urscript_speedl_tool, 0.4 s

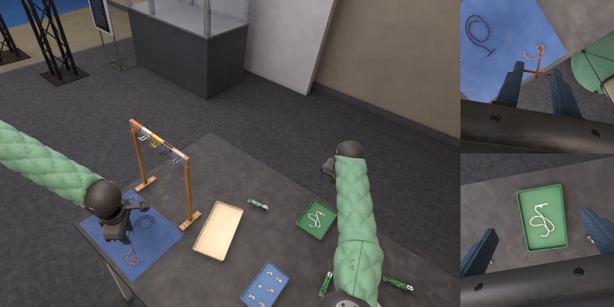R 449 764 672, 15 97 21, 81 0 -59, 106. L -265 770 440, 8 99 10, 4 9 -99, 33. Camera 962, 5 68 73, 100 -7 0

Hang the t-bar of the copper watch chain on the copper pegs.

speedl(in_tool([0.000, -0.001, 0.000, 0.00, 0.00, 0.00]), a=5) # right
rq_move(10) # right
speedl(in_tool([-0.022, -0.056, -0.219, 0.14, 0.15, -0.48]), a=5) # left
rq_move(191) # left
